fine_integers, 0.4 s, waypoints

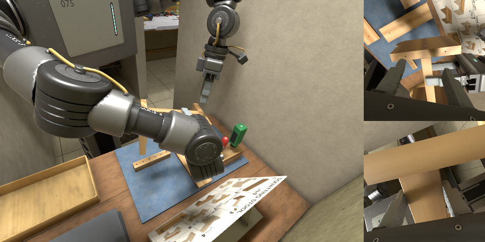R 497 25 344, -73 65 -22, 6 -26 -96, 55. L 524 91 420, 4 -22 -97, 45 -87 22, 60. Base. Camera 712 -336 723, -38 63 -68, 81 58 9
49659,2526,34423,-17431,-6306,7070,5469,52393,9090,41964,28323,6807,-234,5965,0,0,0

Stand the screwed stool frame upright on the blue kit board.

49600,2509,34564,-17450,-6268,7111,4485,44775,233,40863,26298,11693,-538,5965,16,0,1
